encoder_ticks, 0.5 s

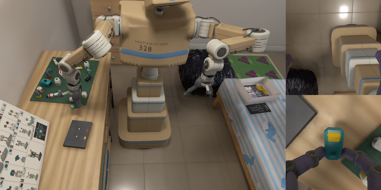R joints 112 -2 128 121 46 -6 -56, 302 -464 864, 9 -9 -99, -83 -56 -3, 22, tips 0 -18 145, 0 20 146. L joints 115 32 -99 117 -84 19 -95, 346 220 997, 0 0 -100, 0 -100 0, 126, tips 0 75 146, 0 -74 147. Torso joints 498. Base. Camera 943 -171 1784, -61 9 -79, 6 100 7
3326,2021,3499,3426,2570,1983,1414,22,0,-18,145,0,20,146,3355,2412,916,3383,1096,2265,965,126,0,75,146,0,-74,147,498,0,0,2048

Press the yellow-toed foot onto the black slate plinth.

3270,1944,3466,3292,2597,2060,1095,7,0,23,116,0,-36,99,3354,2412,916,3383,1097,2265,965,126,0,75,146,0,-74,147,498,0,0,2048
